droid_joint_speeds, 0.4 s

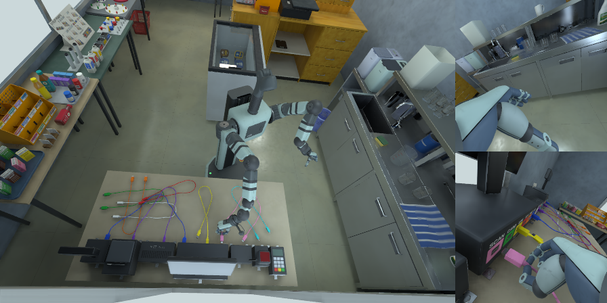R joints 103 -5 -30 67 18 -39 116, 577 -471 40, 33 -25 -91, -55 -83 3, 0, tips 15 30 90, 17 44 92, 5 37 54, -8 35 48. L joints 142 11 20 128 60 5 97, 462 314 134, 42 0 -91, 0 -100 0, 81, tips 13 10 103, 18 -89 104, 3 -89 105, -11 -90 102. Torso joints 689. Base. Camera 755 -703 1336, -43 35 -83, 48 87 12

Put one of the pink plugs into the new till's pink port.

[-0.10, 0.04, -0.02, -0.22, 0.00, -0.11, -0.02, 1.00, 0.000, 0.000, 0.000, 0.000, 0.000, 0.000, 0.000, 0.000, 0.000, 0.000, 0.000, 0.000, 0.00, 0.00, 0.00, 0.00, 0.00, 0.00, 0.00, 0.00, 0.000, 0.000, 0.000, 0.000, 0.000, 0.000, 0.000, 0.000, 0.000, 0.000, 0.000, 0.000, 0.000, 0.000, 0.000, 0.000]
